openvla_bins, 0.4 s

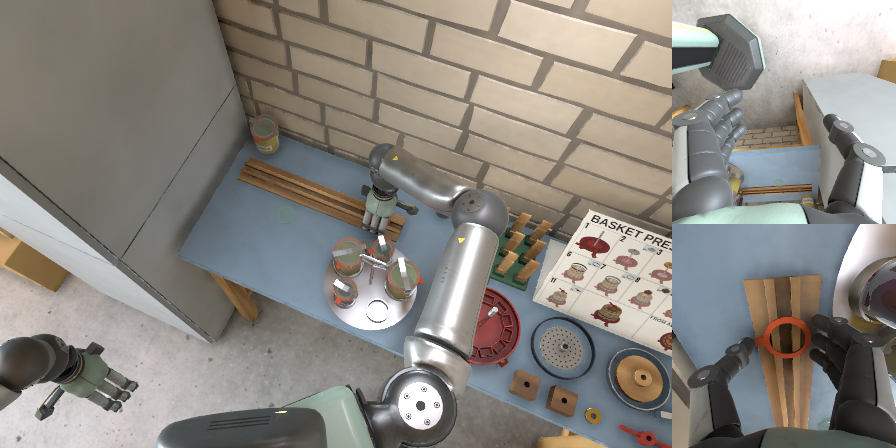R 122 -20 1391, 1 42 91, -39 84 -38, 65, tips 0 -43 145, 23 39 147, 0 40 147, -23 39 147. L -466 312 1014, 2 42 91, -82 -52 25, 94, tips 0 57 145, 23 -54 147, 0 -55 147, -23 -54 147. Base. Camera 1291, -1 -41 -91

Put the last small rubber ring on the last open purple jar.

128 125 123 128 128 128 121 128 128 128 128 128 128 128 128 128 128 128 128 128 128 128 128 128 128 190 128 128 128 128 128 128 128 128 128 128 128 128 128 128 128
